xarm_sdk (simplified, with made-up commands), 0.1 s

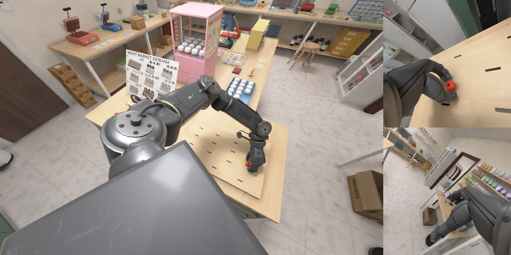R 480 -351 1312, 38 0 -92, 92 0 38, 81, tips 13 -10 103, 18 89 104, 3 90 105, -11 90 102, -24 88 86. L 456 100 855, 0 0 -100, 52 86 0, 34, tips 12 -16 105, 20 -62 105, 6 -63 105, -8 -33 55, -18 -33 50. Base. Head 57 54. Camera 94 61 1473, 32 50 -80, 84 -55 0
right.set_servo_cartesian([480.4, -350.7, 1311.9, 157.4, 0.0, 89.8])
right.set_gripper_position(850)
right.move_thumb(12.6, -10.4, 103.3)
right.move_index(17.7, 89.0, 104.3)
right.move_middle(3.3, 89.7, 105.3)
right.move_ring(-10.5, 89.9, 102.2)
right.move_little(-23.7, 87.9, 85.7)
left.set_servo_cartesian([455.9, 100.0, 854.9, -179.9, -0.1, 148.8])
left.set_gripper_position(358)
left.move_thumb(12.1, -15.9, 104.6)
left.move_index(20.2, -62.3, 105.3)
left.move_middle(5.6, -62.6, 105.1)
left.move_ring(-8.1, -33.5, 55.3)
left.move_little(-17.6, -32.8, 50.4)
base.move(0.0, 0.0, 0.0)
head.move(56.9, 53.5)

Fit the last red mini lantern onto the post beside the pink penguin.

right.set_servo_cartesian([480.4, -350.8, 1311.9, 157.4, 0.0, 89.8])
right.move_thumb(12.5, -10.3, 103.3)
right.move_ring(-10.6, 89.9, 102.2)
left.set_servo_cartesian([455.8, 99.9, 854.9, -179.9, -0.1, 148.8])
left.set_gripper_position(248)
left.move_thumb(12.1, -21.9, 104.6)
left.move_index(20.2, -57.1, 105.3)
left.move_middle(5.6, -57.7, 105.1)
left.move_ring(-8.1, -33.6, 55.3)
left.move_little(-17.4, -32.8, 50.5)
head.move(56.8, 53.5)
